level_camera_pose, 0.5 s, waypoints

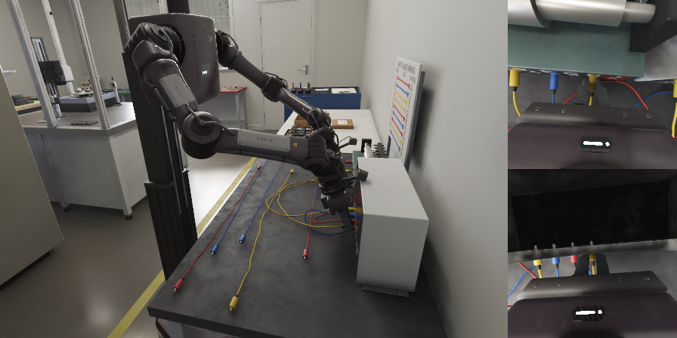R 255 502 730, 37 92 -12, -28 -1 -96, 12. L 333 502 1001, 47 87 -14, -28 0 -96, 12. Base. Camera 551, -2 39 92, 100 5 0
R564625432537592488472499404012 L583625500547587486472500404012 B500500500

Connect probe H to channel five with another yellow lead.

R564626433539591488472500404000 L583626500548587486472499404000 B501500501
